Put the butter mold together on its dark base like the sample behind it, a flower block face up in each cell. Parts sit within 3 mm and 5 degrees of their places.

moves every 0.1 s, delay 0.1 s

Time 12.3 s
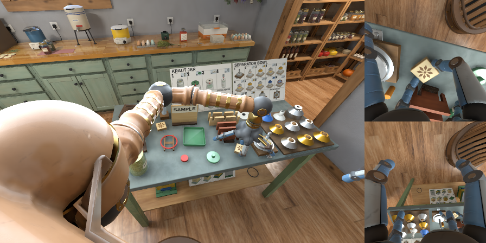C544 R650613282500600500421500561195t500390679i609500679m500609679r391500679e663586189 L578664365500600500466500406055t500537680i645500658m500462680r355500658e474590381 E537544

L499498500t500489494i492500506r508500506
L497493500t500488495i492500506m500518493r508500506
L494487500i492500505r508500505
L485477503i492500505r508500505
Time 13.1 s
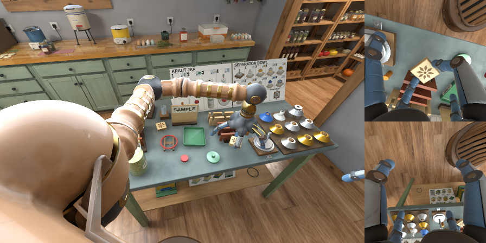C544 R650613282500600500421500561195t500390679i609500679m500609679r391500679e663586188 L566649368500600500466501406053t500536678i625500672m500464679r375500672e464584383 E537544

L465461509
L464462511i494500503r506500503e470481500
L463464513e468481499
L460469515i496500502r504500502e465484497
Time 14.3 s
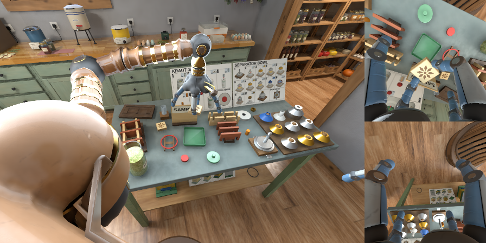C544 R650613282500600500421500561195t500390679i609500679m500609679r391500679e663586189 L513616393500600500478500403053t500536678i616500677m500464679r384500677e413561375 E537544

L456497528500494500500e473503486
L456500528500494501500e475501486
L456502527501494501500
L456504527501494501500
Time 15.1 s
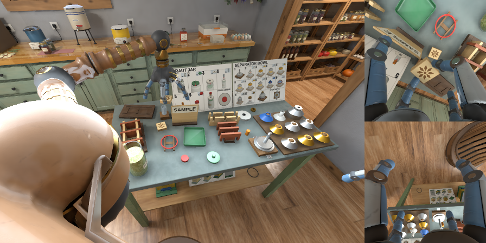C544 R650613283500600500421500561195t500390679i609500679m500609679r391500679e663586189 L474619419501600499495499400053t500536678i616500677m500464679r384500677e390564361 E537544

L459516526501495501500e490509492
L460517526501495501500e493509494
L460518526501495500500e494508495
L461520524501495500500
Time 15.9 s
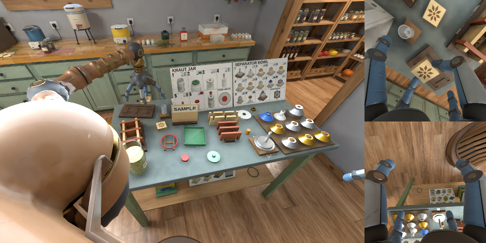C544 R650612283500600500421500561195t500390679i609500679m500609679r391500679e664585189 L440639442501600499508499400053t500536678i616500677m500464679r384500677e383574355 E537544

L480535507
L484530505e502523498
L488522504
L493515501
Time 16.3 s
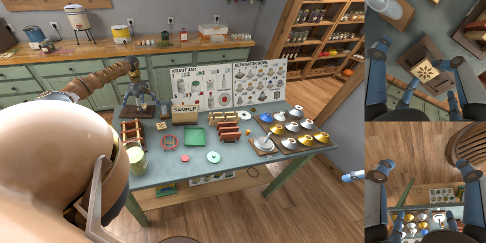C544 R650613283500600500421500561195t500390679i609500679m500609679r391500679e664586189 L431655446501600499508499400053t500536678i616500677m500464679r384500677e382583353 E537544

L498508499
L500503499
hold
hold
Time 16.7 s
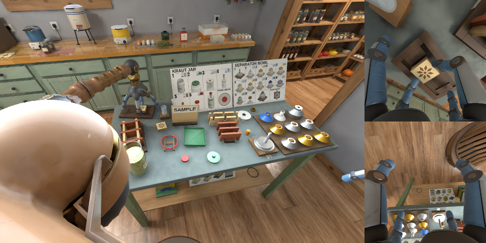C544 R650613282500600500421500561195t500390679i609500679m500609679r391500679e663586189 L429659446500600500508500400053t500536678i616500677m500464679r384500677e382587353 E537544

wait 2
L501498498
L502497498
hold
L501498498
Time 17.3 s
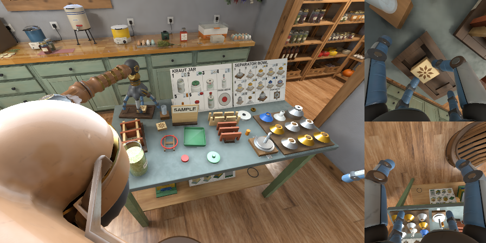C544 R650613283500600500421500561195t500390679i609500679m500609679r391500679e663586189 L430659446500600500508500400053t500536678i616500677m500464679r384500677e382587353 E537544

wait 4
L501500498501501500500
L501501498501502500500
L501502499
L500502499
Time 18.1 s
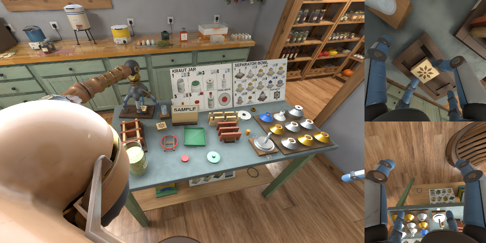C544 R650613283500600500421500561195t500390679i609500679m500609679r391500679e663586189 L430660446500600500506500400053t500536678i616500677m500464679r384500677e382587352 E537544

L500501499
L501500498
L502500498
L501501498
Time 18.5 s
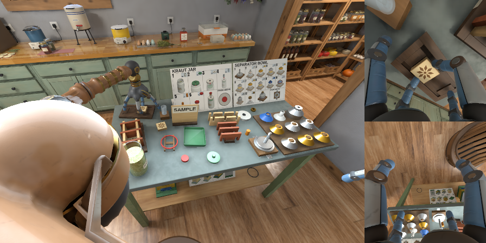C544 R650613283500600500421500561195t500390679i609500679m500609679r391500679e663586189 L430661446500600500506500400053t500536678i616500677m500464679r384500677e382588352 E537544

L500502499
L500502499
hold
hold
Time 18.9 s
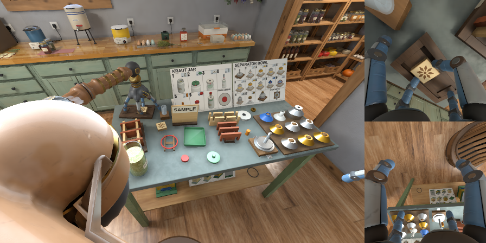C544 R650613283500600500421500561195t500390679i609500679m500609679r391500679e663586189 L431662446500600500506500400053t500536678i616500677m500464678r384500677e382588352 E537544

Lt500493497m500510496
Lt500499500m500501500
Lt500501500m500499500
Lt500502500m500499500
Lt500502500m500499500
L500497499t500502500m500498500
L500490498t500507500i511500494m500492500r489500494
L500483498t500508500i517500491m500491500r483500491
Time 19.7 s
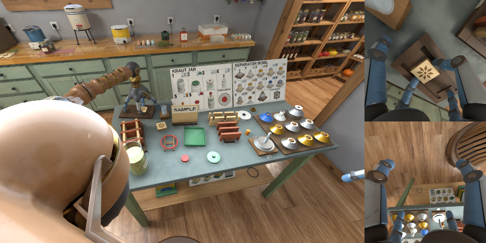C544 R650613283500600500421500561195t500390679i609500679m500609679r391500679e663586189 L431662446500600500506500400059t500539679i616500677m500461679r384500677e382588352 E537544

L499471496500502500500i517500490r483500490e498484502
L499460494500505500500t500503500i516500489r484500489e496478501
L499457491500507500500i514500490r486500490e495478499
L502461488500508500500i510500492r490500492e496481499
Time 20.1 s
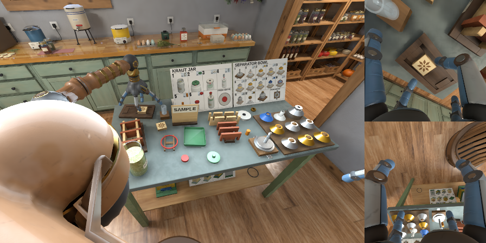C544 R650613282500600500421500561195t500390679i609500679m500609679r391500679e664586189 L430650445500600501502501400075t500547679i635500666m500452679r365500666e380582352 E537544

L505471486499511500500e496487497
L508481486499514499500i503500498r497500498e498492499
L510489485499517499500e499495500
L512491483499518500500
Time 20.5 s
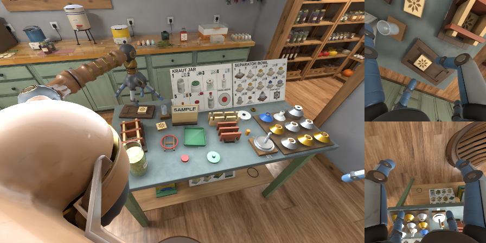C544 R650613283500600500421500561195t500390679i609500679m500609679r391500679e663586189 L432637439500600501485501401076t500548679i646500658m500452679r354500658e377576350 E537544

L513493481500518500500
L514494479500518500500i502500498
L515496478499517500500r498500498
L516498478499517500500e499498499
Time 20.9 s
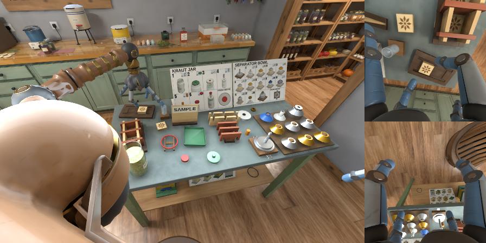C544 R650613283500600500421500561195t500390679i609500679m500609679r391500679e664586189 L438634431500600501457501409076t500548679i644500659m500452679r356500659e375574348 E537544

L515500479499518499500
L515501480499518499500
L515503480499518500500
L515504479500518500500
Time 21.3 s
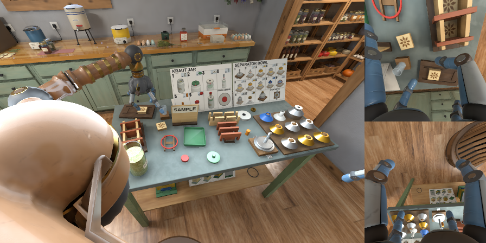C544 R650613283500600500421500561195t500390679i609500679m500609679r391500679e663586189 L445634423501600500434500425076t500548679i644500659m500452679r356500659e374575346 E537544

L516506478500517499500e500504499
L516506478499517499500e501501501
L516506479499518500500
L516507480499518500500
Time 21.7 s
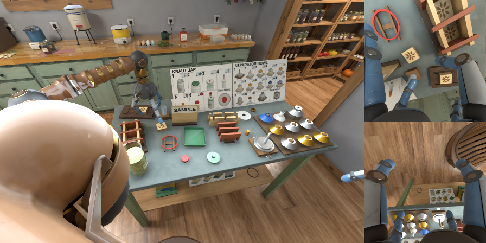C544 R650613283500600500421500561195t500390679i609500679m500609679r391500679e664586189 L452637413501600499416500446076t500548679i644500659m500452679r356500659e373577345 E537544

L516508484500517499500
L515512487500514499500
L517520490499509500500
L519527493
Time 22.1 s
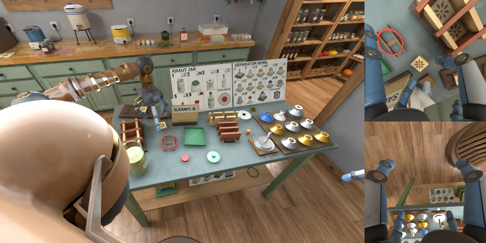C544 R650613283500600500421500561195t500390679i609500679m500609679r391500679e663586189 L459642406501600499405500469076t500548679i644500659m500452679r356500659e374579346 E537544

L518528497500501500500e511515509
L514524499e510511508
L508516499
L503509499
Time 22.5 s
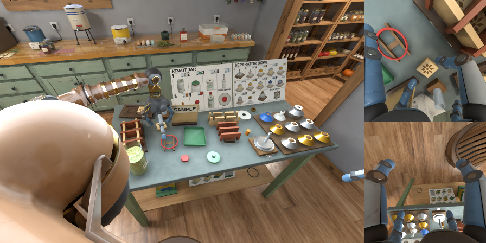C544 R650613283500600500421500561195t500390679i609500679m500609679r391500679e663586189 L466654405500600498404500473076t500548679i644500659m500452679r356500659e378586349 E537544

L501503499
L500500499500501500500
L500499499
hold
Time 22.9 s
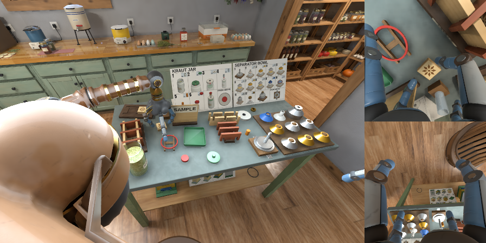C544 R650613283500600500421500561195t500390679i609500679m500609679r391500679e663586189 L467656405500600498404500473076t500548679i644500659m500452679r356500659e379587350 E537544

L500500499
L499503500
L499507500501500499500
L499512501
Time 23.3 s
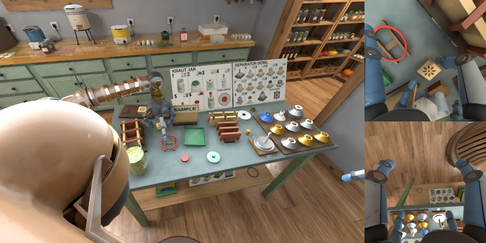C544 R650613283500600500421500561195t500390679i609500679m500609679r391500679e663586189 L467658405500600498404500474076t500548679i644500659m500452679r356500659e379588350 E537544

L499514501
L500511500
L500507499
hold
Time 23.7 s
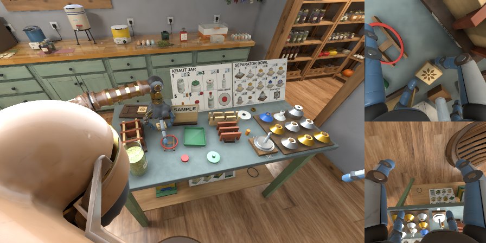C544 R650613283500600500421500561195t500390679i609500679m500609679r391500679e663586189 L467663406501600499403501474076t500548679i644500659m500452679r356500659e379591349 E537544

hold
L500499499500499500500
hold
hold
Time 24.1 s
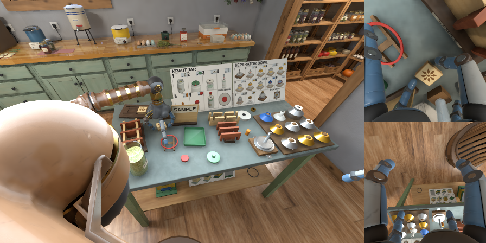C544 R650613283500600500421500561195t500390679i609500679m500609679r391500679e663586189 L467664406501600499404501473076t500548679i644500659m500452679r356500659e379592349 E537544

Lt500497500i502500498m500503500r498500498
L501500499t500492500m500509500
L500500499t500488500m500513500
Lt500488500m500513500
L499500498t500492500
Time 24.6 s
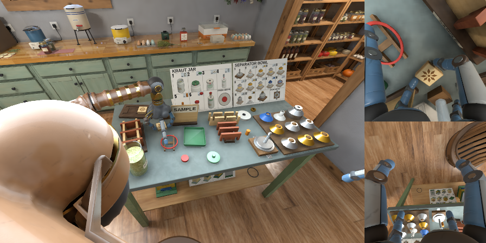C544 R650613283500600500421500561195t500390679i609500679m500609679r391500679e663586189 L467664406501600498404501473061t500540679i644500660m500460679r357500660e379592349 E537544

Lt500498498i502500498m500506497r498500498
L500501499t500494496i498500502m500513493r502500501
L500501499t500489494i494500505m500519490r506500505
Li492500507m500517492r507500506
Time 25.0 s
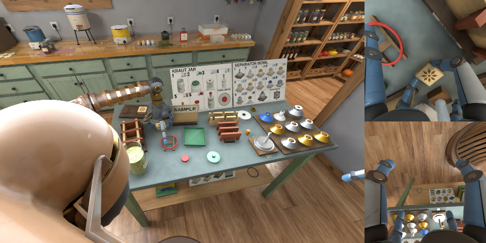C544 R650613283500600500421500561195t500390679i609500679m500609679r391500679e663586189 L467665406501600499404501473054t500537679i642500661m500464679r359500662e379592349 E537544

L499498499t500488495i492500506m500517493r506500504
L498492499i493500505r505500503
L496485499i494500504r505500503e498490501
L489476499i494500504r508500505e494485498
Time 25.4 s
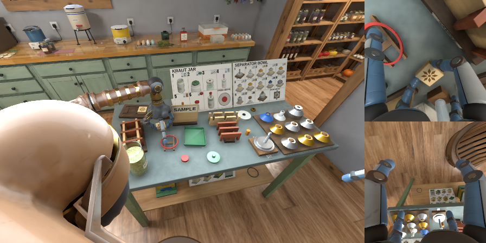C544 R650613283500600500421500561195t500390679i609500679m500609679r391500679e663586189 L467663406501600498404501473053t500536678i633500668m500464678r368500669e379592348 E537544

L481469499e490482494
L479470503500495500500i497500502r506500504e491485494
L480476508500490500500e494488496
L479482513500486500500e496489498
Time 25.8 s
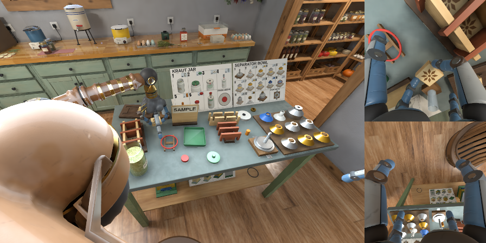C544 R650613283500600500421500561195t500390679i609500679m500609679r391500679e663586189 L460652407501600499405501470053t500536678i627500672m500464678r376500674e375585346 E537544

L477485517500484501500r499500499e498493499
L477485519500482501500e499494500
L477486519501482500500e499493500
L477489518501482500500r502500501e499494500
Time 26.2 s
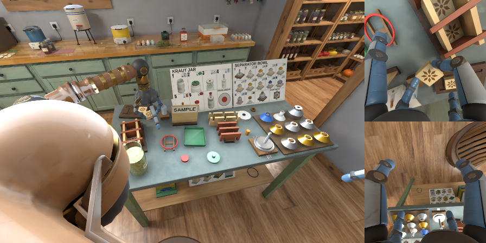C544 R650613283500600500421500561195t500390679i609500679m500609679r391500679e663586189 L450645414501600499415500448053t500536678i626500673m500464678r377500674e373581344 E537544

L477493518500482500500e500495501
L476500520500482501500
L475505521501482501500
L475509521501482501500r502500501
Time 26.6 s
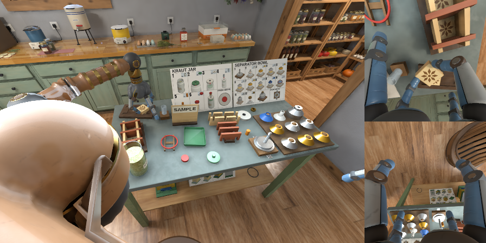C544 R650613283500600500421500561195t500390679i609500679m500609679r391500679e664586189 L440642424501600499433500426053t500536678i626500673m500464678r378500675e372579344 E537544

L476511521501482501500
L477512521501482501500e505504505
L477512522501482500500e506504506
L477512522502482500500e507506507
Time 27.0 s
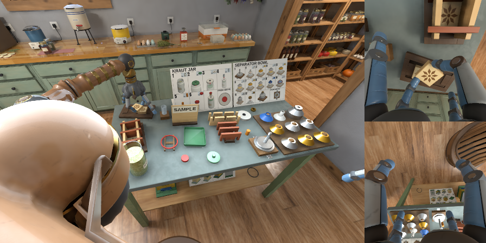C544 R650613283500600500421500561195t500390679i609500679m500609679r391500679e664586189 L429648434501600499457500410053t500536678i626500673m500464678r380500676e374582345 E537544

L478512521502483501500e508506508
L481510518501485501500e508503508
L485508515501488501500
L491507508501493501500
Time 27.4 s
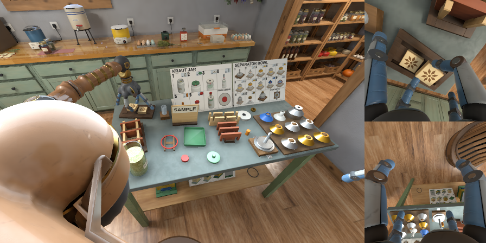C544 R650613283500600500421500561195t500390679i609500679m500609679r391500679e664586189 L419654443501600500482500402053t500536678i626500673m500464678r380500676e376584347 E537544

L497506502501497501500
hold
L500499499
L500498499501500500500
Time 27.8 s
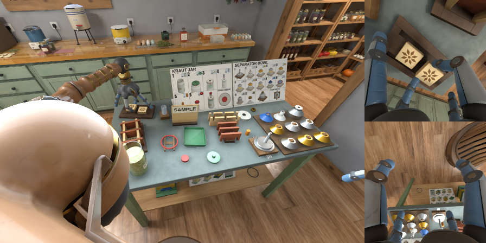C544 R650613282500600500421500561195t500390679i609500679m500609679r391500679e664586189 L416657446500600500489500401053t500536678i626500673m500464678r380500676e378585348 E537544

hold
hold
L501500499500499500500
L501501500499498500500
